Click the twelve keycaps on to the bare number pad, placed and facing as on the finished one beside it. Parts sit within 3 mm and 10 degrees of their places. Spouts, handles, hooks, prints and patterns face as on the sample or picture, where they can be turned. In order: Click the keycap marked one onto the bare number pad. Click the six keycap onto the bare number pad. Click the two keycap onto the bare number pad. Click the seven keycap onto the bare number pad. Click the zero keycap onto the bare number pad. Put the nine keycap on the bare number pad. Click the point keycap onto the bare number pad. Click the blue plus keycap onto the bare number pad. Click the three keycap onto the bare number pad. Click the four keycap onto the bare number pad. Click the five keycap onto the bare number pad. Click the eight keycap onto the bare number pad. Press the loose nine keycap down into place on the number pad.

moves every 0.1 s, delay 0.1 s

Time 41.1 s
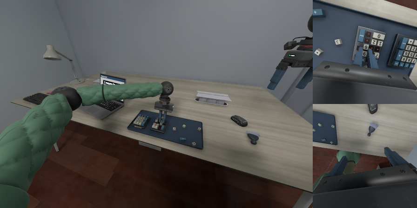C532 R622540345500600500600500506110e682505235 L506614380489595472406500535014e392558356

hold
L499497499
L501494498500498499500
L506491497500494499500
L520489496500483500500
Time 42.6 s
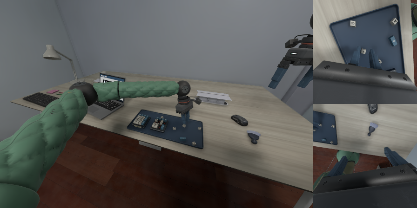C532 R622539344500600500600500506110e681504234 L544611375519596478426499433026e410554360

hold
L499504499501502500500
L499510499501504500500
L499513499501505500500e506510502
L499512499500504500500e506507502
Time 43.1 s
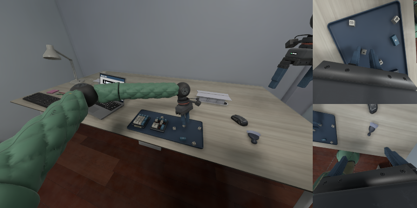C532 R622539344500600500600500506110e681504234 L544614375518596478423500436026e410555361

L499509499
L499506499500500500474
hold
hold
hold
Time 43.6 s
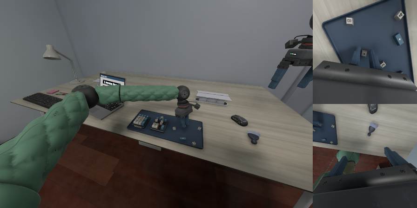C532 R622539344500600500600500506110e681504234 L544618375518596477422500437015e411557361

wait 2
L499498499
L497494499
L492488498500498500500
L477481495500492500500
L462476492500485500500e459487490
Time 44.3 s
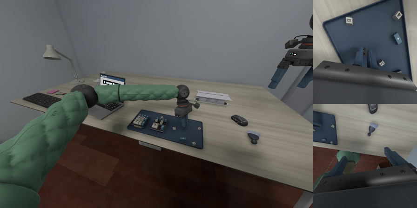C532 R622539344500600500600500506110e681504234 L542615375518596478423500436013e406555359

L448477490500480499500e444486484
L441482488500478500500e438489479
L440492488499478500500e439494476
L444500489499479500500
L457503491499484500500
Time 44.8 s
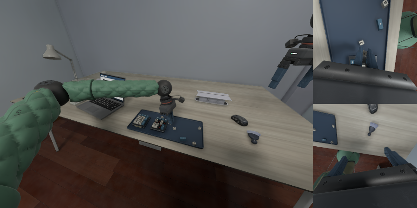C532 R622539344500600500600500506110e682504235 L518607370525596486449501414013e381549351

L472503494500489501500
L486501497
L494499498500498500500
hold
L499499499
